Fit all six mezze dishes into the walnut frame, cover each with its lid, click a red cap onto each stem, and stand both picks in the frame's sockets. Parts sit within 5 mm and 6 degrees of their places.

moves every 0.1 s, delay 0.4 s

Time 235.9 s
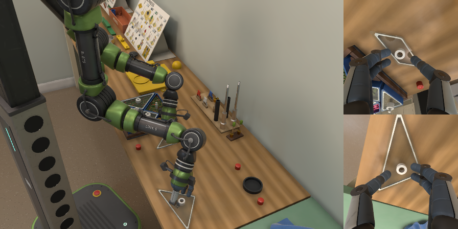C537 R510730432502600503554496584040t500471645i512528647m488528647e439659476 L500729513501600503471503404040t500529646i512472647m488472646e426639544

hold
hold
L499504500t500495500i500504500m500504500
L499509500500500499500t500494500i500505500
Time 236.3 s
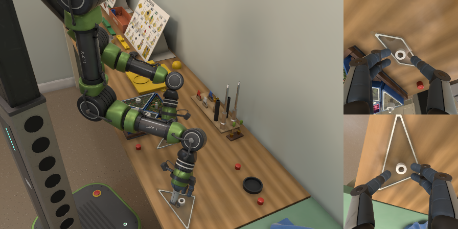C537 R511730432501600503554496584040t500471645i512528647m488528647e440659476 L500729513501600503471503404040t500529646i512472647m488472646e427638544

L499512500i500505500m500504500
L499510500t500494500i500505500m500504500
L498506500t500494500i500505500m500504500
L498503500t500494500i500505500m500504500
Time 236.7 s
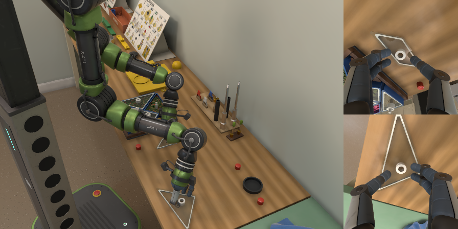C537 R511730432502600503554496584040t500471645i512528647m488528647e440659475 L500731513501600503471503404034t500526646i512474647m488474646e428638544

Lt500494500i500505500m500504500
Lt500495500i500505500m500504500
Lt500495500i500505500m500504500
Lt500499500i500501500m500504500
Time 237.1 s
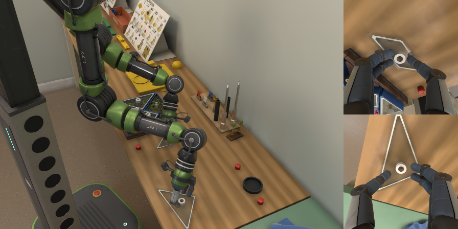C537 R511730432502600503554496584040t500471645i512528647m488528647e440659475 L500733513501600503471503404025t500520646i512479647m488478646e430636543

L498500501t500497499i500502499m500501500
L498498501t500493497i500506498m500504499
L498487501t500488495i500509497m500507497
L498473501501499500500t500487494i500511496m500509496
L496455502501498500500t500489496i500509497m500508497
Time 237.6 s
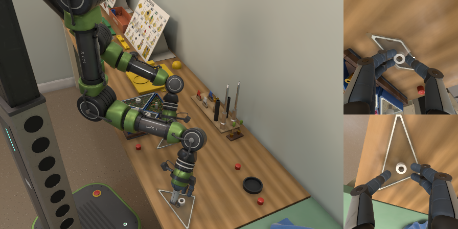C537 R511730432502600503554496584040t500471645i512528647m488528647e440659475 L500733513501600503471503404017t500517646i512483647m488482647e430636543

L492445505501494500500t500492497i500508497
L481450514500485500500t500491497i500509497
L469465523500474500500t500489496m500509497
L459481531500465501500i500510497m500510497
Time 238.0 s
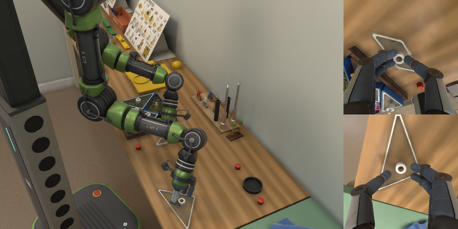C537 R511730432501600503554496584040t500471645i512528647m488528647e440659476 L500726513501600504472504404014t500514644i512484647m488482646e424641544

L454489536500460501500
L452494538500458500500
L451495538500458500500
L451496537500458500500
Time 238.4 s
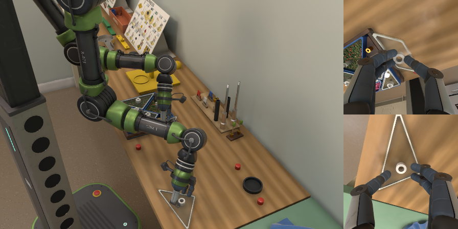C537 R511730432502600503554496584040t500471645i512528647m488528647e440659476 L494713518501600504491504400014t500515645i512484647m488482646e412648548

L451497537500457500500
L451498537500457500500
L452499538500458500500
L453502537500459500500
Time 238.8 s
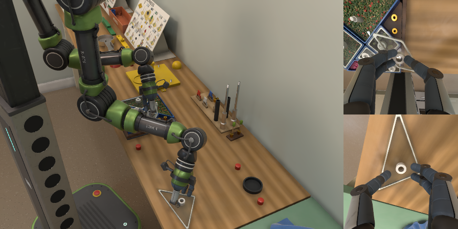C537 R511730432502600503554496584040t500471645i512528647m488528647e440659475 L476710533498600503545504411014t500515645i512485647m488483646e383658554

L455507535501461500500
L464514528501469500500
L474518520501478500500
L486514511501488500500
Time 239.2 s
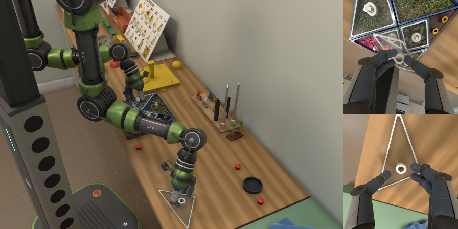C537 R511730432502600503554496584040t500471645i512528647m488528647e440659475 L459710546497600501583503444014t500515645i512485647m488483646e360659555

L493508504t500493498i500507497m500507498
L498502501
hold
hold
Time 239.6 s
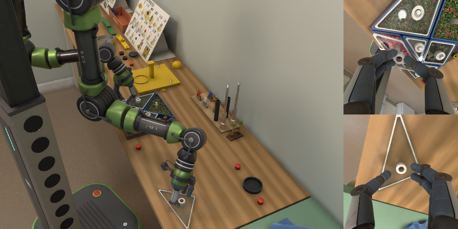C537 R510730432502600503554496584040t500471645i512528647m488528647e440659475 L449715553497600500596503472014t500515645i512485647m488483646e348657554

L499500500500500500500
hold
hold
L499500499
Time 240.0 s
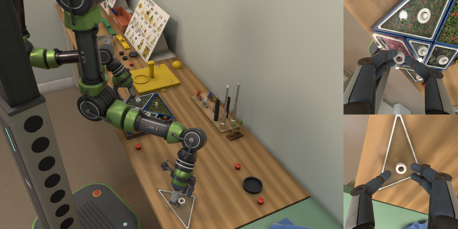C537 R511730432502600503554496584040t500471645i512528647m488528647e440659475 L449716554497600501596504473015t500516645i512485646m488483646e348656555

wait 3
R498504500500501499500t500503501i500496500m500496500 L498500499501497497500
R497508501499501499500t500503499i500497499m500497499 L498500499502494494500
R497511501t500503500i500497500m500497500 L497501499502494494500
R498510501t500504499i500496499m500496499 L498503500
R499507500t500499500i500501500m500501500 L499505500
Rt500503499i500497499m500497499 L499508500
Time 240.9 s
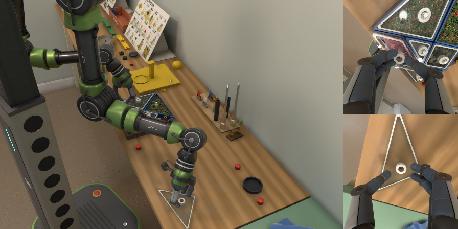C537 R511730432502600503555496584037t500472646i512527647m488527647e440659476 L449716553498600502597502475015t500516645i512485646m488483646e346656555

Rt500499501i500501501m500501501 L500512500
L499514500
L499513500
Rt500498501 L499510500
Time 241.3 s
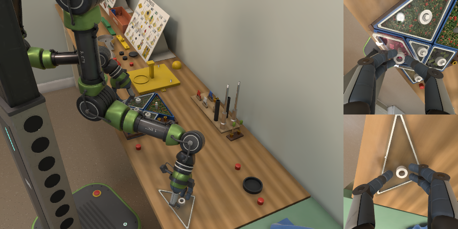C537 R510734432502600502555497583032t500475645i512524646m488524646e440659475 L448717553502600503598499479015t500516645i512485646m488483646e344656555

Rt500497501 L499507499
L499504499
L499503499499500502500
Rt500497501 L499503500498500504500
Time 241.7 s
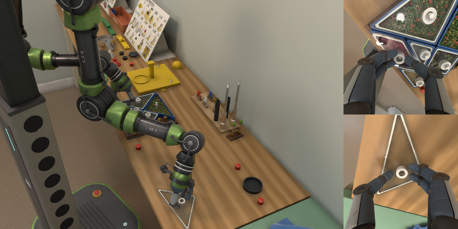C537 R510734432502600502555497583032t500476645i512525647m488525647e440659475 L448721554502600503598499479015t500516645i512485646m488483646e344656555

L500503500497500505500
Rt500496501 L500503500498500504500t500491497i500505498
L500502500499500503500
hold
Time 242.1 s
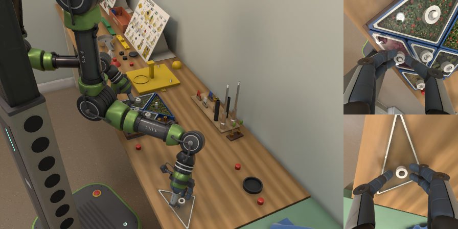C537 R510733432502600502555497583032t500476645i512525647m488525647e440659475 L448723553502600503598499479015t500516645i512485646m488483646e345656555

Rt500496501
Lt500491497i500507498m500508497
Lt500489496i500508497m500509496
Rt500502501i500495500m500494500 Lt500492497i500507498m500507497
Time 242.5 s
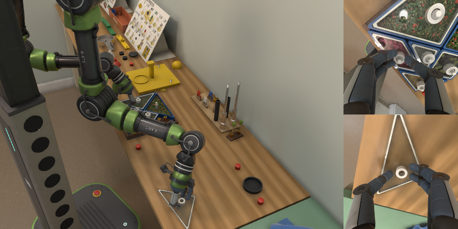C537 R510733432502600502555497583033t500475645i512525647m488525647e440659475 L448724553497600500598503479015t500515645i512485646m488483646e347656555

R499502499501499500500t500504500i500494499 Lt500497499i500502499m500502499
Rt500505500i500494499m500494499 Lt500501500i500499500m500499500
Rt500506500i500494500m500493500 Lt500503500i500498500m500498500
R500503500501500500500m500494500 L500499500t500504500i500497500m500497500
Rt500505500i500496500m500494500 L500487501t500505500i500495500m500496500
Rt500505500i500501500m500500499 L499474504t500514500i500489500m500489500
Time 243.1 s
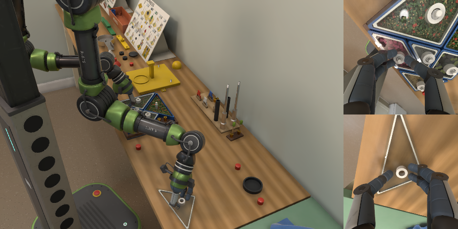C537 R510733432502600502555497584027t500477646i512521647m488520647e440659475 L448724553496600500598504479015t500515645i512484646m488482646e348657555

Rt500505500 L496467517500499500500t500512500i500490500m500492500
R499502501t500505500 L493469532500497500500t500508500m500494500
R499501501t500505500 L488479552500495500500
R500498501t500501500i500498500m500499500 L484488565500494500500
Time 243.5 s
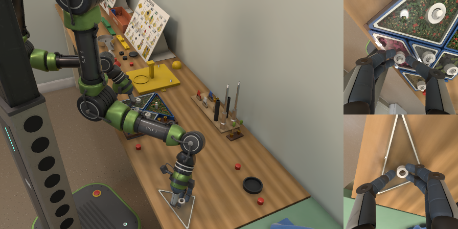C537 R510733432502600502555497584019t500481646i512518647m488517648e440659475 L448724554496600500598504479022t500519645i512481646m488480646e348657555

R500488501t500504498i500493498m500494498 L481495573500493500500
R500474501t500508496i500489497m500490497 L479497576501493500500
R500456502500499500500t500512494i500489496m500489496 L476498576501494500500
R501446506500496500500 L473498575501494500500
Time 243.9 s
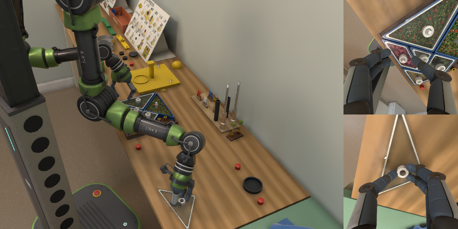C537 R510733432502600503555497584016t500486646i512519647m488518647e440659475 L446713566496600500598504483041t500530645i512472647m488472646e346656549

R506453520500487500500i500490496m500490497 L472498574501495501500
R512467535501477500500t500511496 L470498574501496501500
R517483549501468500500 L469498574501497501500
R519492557501463500500 L467497573
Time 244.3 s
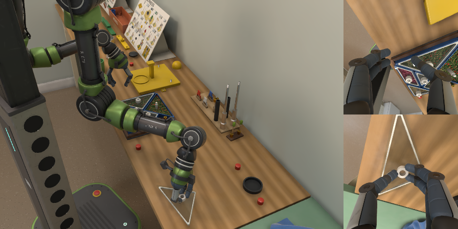C537 R510726432502600503554496584013t500486645i512517647m488516646e439659476 L440712588497600499599503490042t500530645i512471647m488471646e351657544

R517498561500460500500 L465497572
R515499563500459500500 L463497571
R512500563501458499500 L461497570501501500500
R509500563501458499500 L459497569501502500500
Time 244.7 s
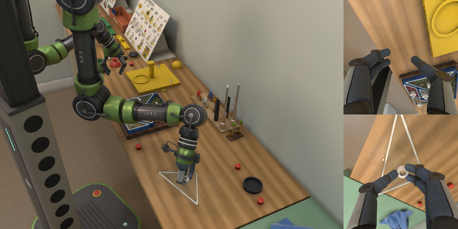C537 R515713445501600504529496596013t500486645i512517646m488515646e434659475 L428711617497600499600503495042t500530645i512471647m488471646e365659549

R505500563501458500500 L458497567501503500500
R503500564501459500500 L456498566501504501500
R499500564502459500500 L455500564501506501500
R496500564502459500500 L454503563501506501500
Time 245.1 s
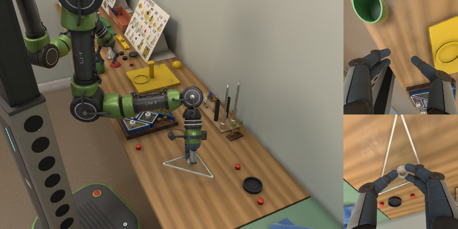C537 R520713463499600503487497599013t500486645i512517646m488515646e432658473 L418710638497600499600503495042t500530645i512471647m488471646e371659559

R492500564501458500500 L453510560501507500500
R489499564501458500500 L454517555501507500500
R485499563501458500500 L463531542
R482500563502458500500 L475542528501504501500
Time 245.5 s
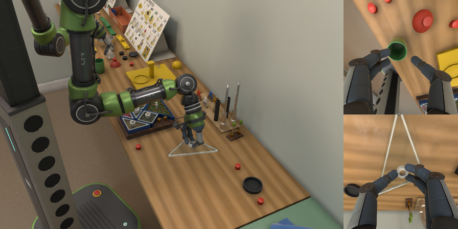C537 R521713488497600502437497577013t500486645i512517646m488515646e432658469 L401710664497600500599503490042t500530645i512471647m488471646e372655583

R478500562502458500500 L487544513
R475500561502458500500 L495536504
R470500561502459500500 L499522499
R467500560501459500500
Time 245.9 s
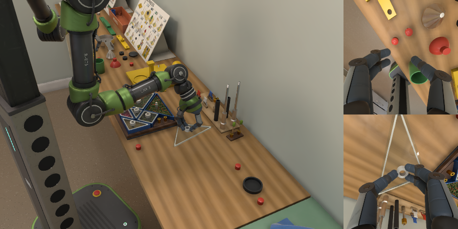C537 R517712510496600500407496538012t500486645i512517646m488515646e434658466 L387718682497600500598503483042t500530645i512471647m488471646e369647601

R462500559501458501500
R459500558501458501500
R456501557502459501500
R456503553502462501500 L500499499
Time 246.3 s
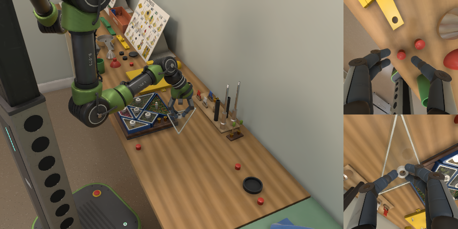C537 R510712529496600499400496495012t500486645i512517646m488515646e436658465 L384729685496600500598503481042t500530645i512471647m488471646e369644606

R462507542501470501500
R472510529501479501500
R484509515501488501500
hold
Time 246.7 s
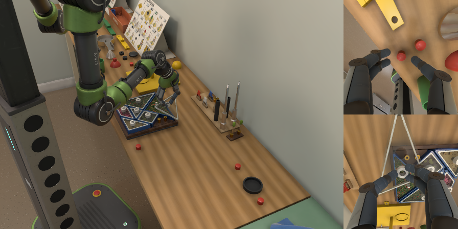C537 R495713552497600497418496443013t500486645i512517646m488515646e441659468 L384730685496600501598504481042t500530645i512471647m488471646e369644606

hold
hold
hold
hold
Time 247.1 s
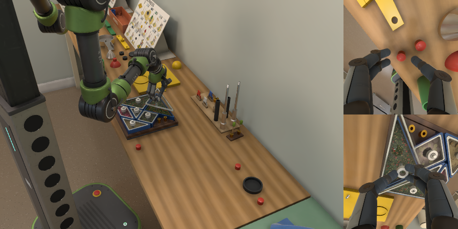C537 R486716562497600496434495425013t500486645i512517646m488515646e442659471 L384730685496600501598504481042t500530645i512471647m488471646e369644606

hold
R500500498 L500498498
L501498498
hold
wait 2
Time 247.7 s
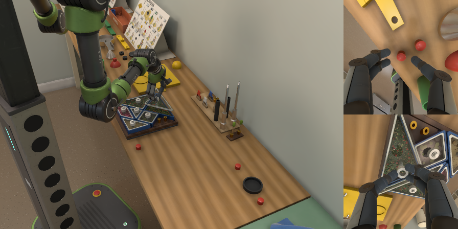C537 R485716562497600497434496425013t500486645i512517646m488515646e442659471 L384730685496600501598504481042t500530645i512471647m488471646e369644606

R500500500501501497500 L500502497t500496500i500504500m500504500
R500500501502501495500 L500507494i500505500
R499501501501501495500 L501512494t500496500m500504500
R499502500501501497500 L501514496t500497500
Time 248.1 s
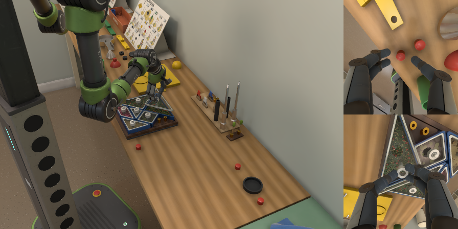C537 R485716562497600497434496425013t500486645i512517646m488515646e442659470 L385730684496600501598504481042t500530645i512471647m488471646e369644606

R500505499 L500509498t500499500
R500508499 Lt500496499i500503499m500503499
R500512498 Lt500500501i500500501m500501500
R500513498 L500499499i500499500
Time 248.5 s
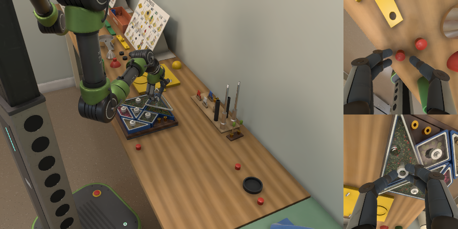C537 R486716563502600498433500425013t500486645i512517646m488515646e442659470 L385733683496600501598504481034t500526645i512476646m488475646e369645605

R500512498 Lt500501501m500499501
R500510499
R499506499
R499504498
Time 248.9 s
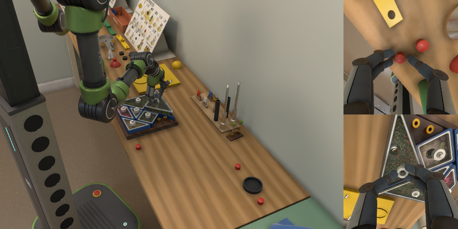C537 R486720563502600498433500426013t500486645i512517646m488515646e442659470 L385735683496600501598504481031t500525646i512477647m488477646e369644607

R499503498500500501500
R500503499499500502500
R502502500499500503500
R503502501
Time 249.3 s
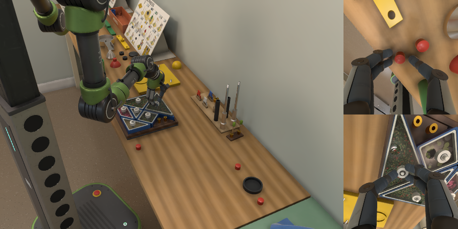C537 R485723562502600498433500426012t500486645i512517646m488515646e442659470 L385735683496600501598504481032t500525646i512476646m488476647e369644607

R503501500
R501501499
hold
R501500499500500500500
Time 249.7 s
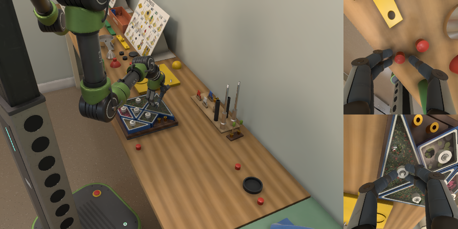C537 R486724563500600497433497426012t500486645i512517646m488515646e443659471 L385735683496600501598504481032t500525646i512476646m488476647e369644607

R501500499
hold
Ri500490497m500489496
Rt500508497i500493498m500492497 Lt500495500i500504500m500505500
Rt500503499i500497499m500497499 L500500498t500494500
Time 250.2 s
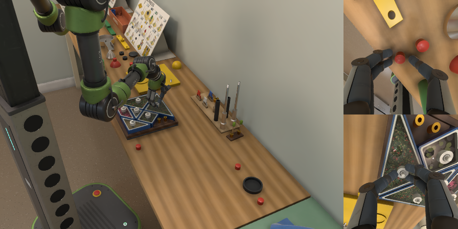C537 R486725563499600497433497426012t500487645i512517646m488516646e443659471 L385735683496600501598504481032t500525646i512476646m488476647e369644607

Rt500499500i500501500m500501500 L500500498500499499500t500494500i500505500m500505500
Rt500498500i500502500m500502500 Lt500494500i500505500m500505500
R500498498t500497500i500503500m500503500 L500499498500500500500t500494500i500504500m500505500
R501487498t500496500i500504500m500504500 Lt500494500i500505500m500505500
R503475495500501500500t500491500i500508499m500507499 L501499499500501500500t500494499i500505500m500506499
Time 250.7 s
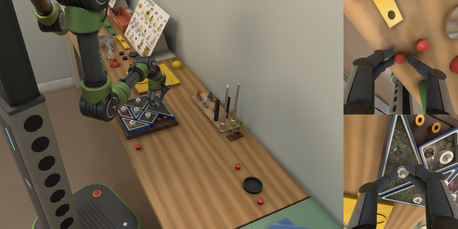C537 R486725563499600497433497426014t500486645i512518647m488517647e443659472 L385735683497600501598504481023t500520646i512479646m488480647e369644607

R512468488500504500500i500505500m500506500 Lt500498499i500501500m500502499
R522470478500507500500t500493501i500502500m500503500 L500499499t500489495i500507497m500509497
R536480466500511500500 L500498498t500480490i500514494m500516494
R547489457500515501500 L500494498t500473485i500520491m500521490
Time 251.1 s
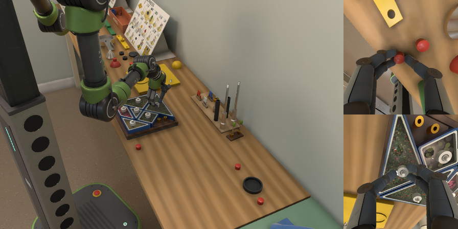C537 R486722563499600497433497426021t500483645i512521647m488520647e443659471 L385735683497600501598503481015t500515646i512483647m488483647e369644607

R555496450500518500500 L500484499t500475486
R557499449500518500500 L500471499t500476487
R558500448500519500500 L501454496i500520491
R557500448499518500500 L505442491500502500500t500477488
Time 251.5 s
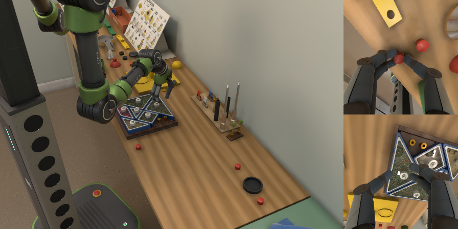C537 R497713553498600497425497434033t500475646i512525647m488525647e440659468 L385735683497600500598503481011t500512645i512484646m488485647e369644607

R558499448499519499500 L515445477500507500500
R558500448499518499500 L525456461499513500500
R558500448500518499500 L535471447499517500500
R558500448500518499500 L541480439499520500500
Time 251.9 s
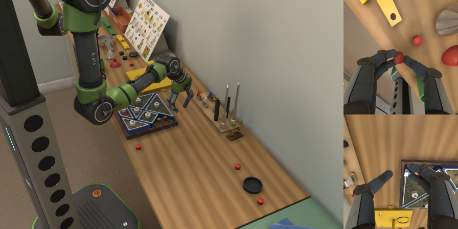C537 R514713538497600498414496450033t500474646i512525647m488525647e439659469 L385724683497600501598503481011t500512644i512484646m488485646e369646603

R558500448500519499500 L544489435500521500500
R558500448499519499500 L545495433500522500500
R558499448499519499500 L545500433499522500500
R557499448499519500500 L544502433499522500500
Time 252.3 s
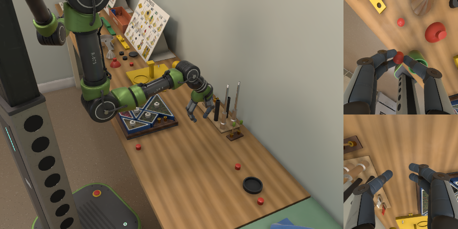C537 R534713520496600499405496470033t500474646i512525647m488525647e443659473 L394710670497600501594503467011t500512644i512484646m488485646e371652591

R557499448500518500500 L544502433499522500500
R557499449500518500500 L544502433499522500500
R557499449500518499500 L544502434499522499500
R557499449499519499500 L544503434499522499500
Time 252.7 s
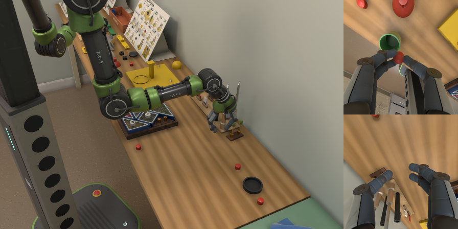C537 R556713501496600500400496494033t500474646i512525647m488524647e457658477 L411708645497600502581504441011t500512644i512484646m488485646e374657571

R555499450499518499500 L544503434499522499500
R552498453499517499500 L544503434499521499500
R542498462500514499500 L544502434499521499500
R531498472500510499500 L544502434499522499500
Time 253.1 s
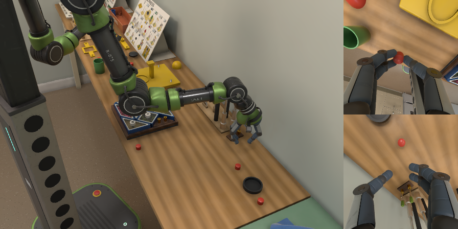C537 R573713485496600501401496513033t500474646i512525647m488524647e470655477 L425709625497600503565504424011t500512644i512484646m488485646e373659563

R517498484499506499500 L544502434499522499500
L543503435499522499500
L542504436499521499500
L539506440499520499500
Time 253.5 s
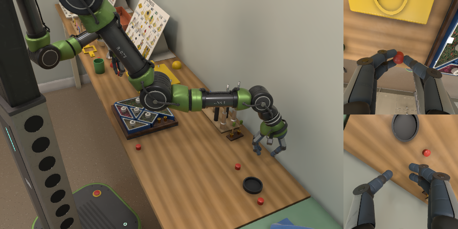C537 R592713469496600502406496533033t500474646i512525647m488524647e491646474 L442710600498600504541504409011t500512644i512484646m488485646e371659557

R499499500500500500500 L531511452499515499500
R499499500 L521516467499511499500
L511514483
Lt500478489i500521491m500521491
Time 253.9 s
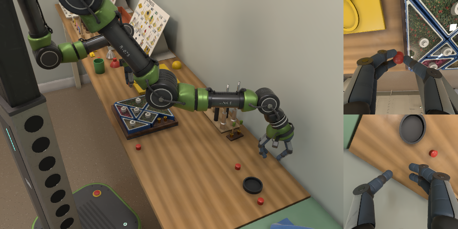C537 R594713467497600501407497536033t500474646i512525647m488524647e493645474 L457711578499600504517504402011t500512644i512484646m488485646e376659558

hold
hold
hold
hold
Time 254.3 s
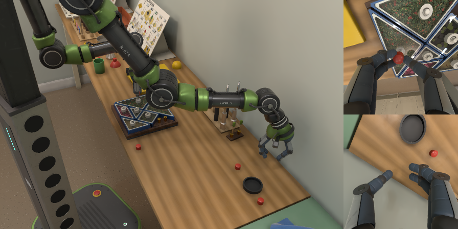C537 R594713467496600501407496536033t500474646i512525647m488524647e493645474 L463716570500600504507504400011t500512644i512484646m488485646e379658559

hold
R498498501
hold
hold
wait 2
